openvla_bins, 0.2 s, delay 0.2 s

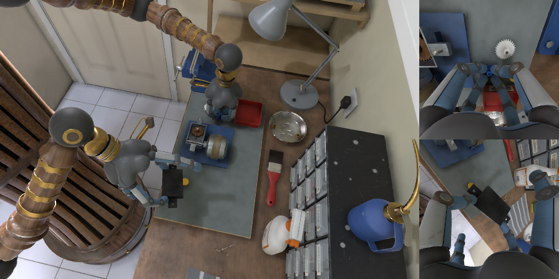R -130 119 702, 53 51 67, 9 76 -65, 82, tips 0 -51 179, 115 0 177, 0 51 179, -115 0 177. L 45 -103 984, -4 49 87, -55 -74 39, 17, tips 0 18 178, 20 0 179, 0 -18 178, -19 0 179. Camera 876, 4 -49 -87

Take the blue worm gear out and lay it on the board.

128 128 128 128 128 128 89 128 128 128 128 128 128 128 128 128 128 128 128 128 128 127 128 128 128 39 128 128 128 129 128 128 128 128 128 128 128 128
